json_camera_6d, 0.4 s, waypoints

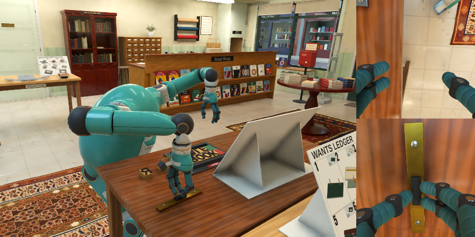R 8 241 865, -2 95 31, -62 -25 74, 9, tips 0 -12 143, 12 14 145, -12 14 145. L 170 -2 1444, -2 96 29, -58 -25 78, 70, tips 0 44 146, 12 -43 146, -12 -43 146. Base. Camera 529, 2 -95 -30
{"right": {"position": [0.008, 0.241, 0.865], "rotation": [-0.783, 0.180, -0.595, -0.621, -0.253, 0.741], "gripper": 0.009, "thumb": [0.000, -0.012, 0.143], "index": [0.012, 0.014, 0.145], "middle": [-0.012, 0.014, 0.145]}, "left": {"position": [0.170, -0.002, 1.444], "rotation": [-0.817, 0.152, -0.556, -0.576, -0.248, 0.779], "gripper": 0.070, "thumb": [0.000, 0.044, 0.146], "index": [0.012, -0.043, 0.146], "middle": [-0.012, -0.043, 0.146]}, "base": [0.000, 0.000, 0.000]}

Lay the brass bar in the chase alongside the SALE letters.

{"right": {"position": [0.008, 0.248, 0.867], "rotation": [-0.783, 0.180, -0.595, -0.621, -0.253, 0.742], "gripper": 0.016, "thumb": [0.000, -0.017, 0.146], "index": [0.012, 0.016, 0.147], "middle": [-0.012, 0.016, 0.147]}, "left": {"position": [0.171, -0.002, 1.444], "rotation": [-0.817, 0.153, -0.556, -0.576, -0.236, 0.783], "gripper": 0.070, "thumb": [0.000, 0.044, 0.146], "index": [0.012, -0.043, 0.146], "middle": [-0.012, -0.043, 0.146]}, "base": [0.000, -0.001, 0.001]}
